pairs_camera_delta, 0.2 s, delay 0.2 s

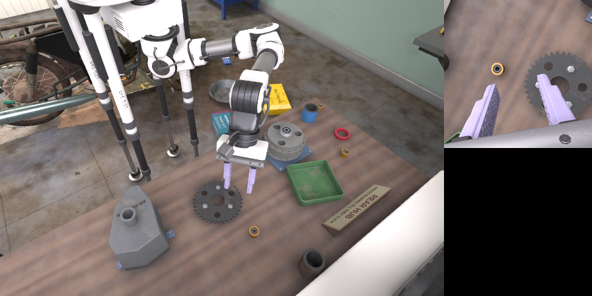R 41 91 665, -6 89 46, -96 -17 22, 46. Base. Camera 740, 0 -65 -76

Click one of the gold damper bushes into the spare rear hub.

position x=+23 y=+31 z=+3 rotation rx=-4.9 ry=-12.4 rz=-11.5 | base forward=+0 left=+0 turn_left=+0.0
